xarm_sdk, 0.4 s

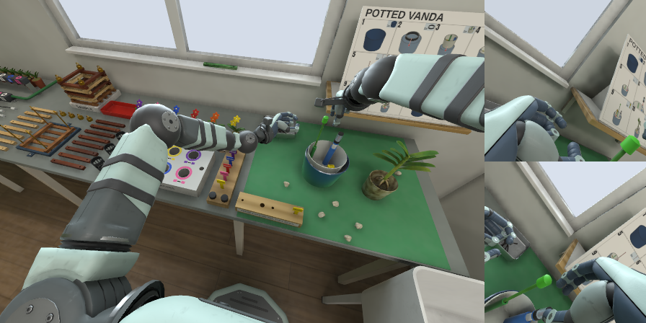R 639 -132 1078, 9 -6 -99, 100 0 9, 30, tips 12 18 105, 19 60 105, 5 60 105, -8 34 55. L 671 -38 1015, 22 -97 -5, -97 -22 5, 13, tips 14 -21 91, 14 -58 92, 5 -37 62, -8 -34 55. Base. Head 15 51. Camera 129 19 1446, 60 16 -78, 25 -97 0
right.set_servo_cartesian([639.0, -131.6, 1078.0, 174.8, 3.5, 89.9])
right.set_gripper_position(313)
right.move_thumb(12.5, 18.2, 104.6)
right.move_index(19.5, 60.5, 105.4)
right.move_middle(5.0, 60.4, 105.0)
right.move_ring(-8.5, 33.7, 55.4)
left.set_servo_cartesian([671.4, -37.8, 1015.1, 136.0, -86.3, -33.1])
left.set_gripper_position(141)
left.move_thumb(14.0, -21.0, 90.8)
left.move_index(14.1, -57.6, 91.7)
left.move_middle(5.4, -36.5, 62.4)
left.move_ring(-8.1, -33.8, 55.3)
base.move(0.0, 0.0, 0.0)
head.move(14.6, 51.3)

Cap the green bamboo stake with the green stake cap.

right.set_servo_cartesian([662.6, -114.4, 1067.8, 180.4, 0.7, 90.1])
right.set_gripper_position(310)
right.move_thumb(12.5, 17.5, 104.2)
right.move_index(19.4, 60.5, 105.4)
right.move_ring(-8.5, 33.7, 54.6)
left.set_servo_cartesian([671.8, -37.4, 1014.7, 136.6, -86.2, -33.7])
left.move_thumb(14.1, -21.2, 90.8)
left.move_index(14.0, -57.6, 91.6)
left.move_middle(5.4, -36.6, 61.9)
left.move_ring(-8.1, -33.8, 54.6)
base.move(0.1, -0.1, 0.0)
